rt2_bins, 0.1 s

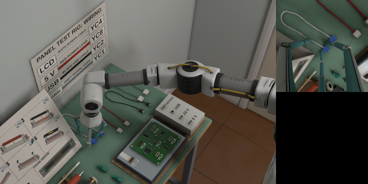R 731 9 14, 12 -1 -99, -99 11 -12, 49, tips 0 -51 199, 18 10 200, -19 11 200. Base. Camera 142 731 1437, 29 -56 -78, -89 -46 0

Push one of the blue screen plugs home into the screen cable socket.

0 128 128 130 128 128 128 174 128 128 128 128 128 128 128 128 128 128 128 128
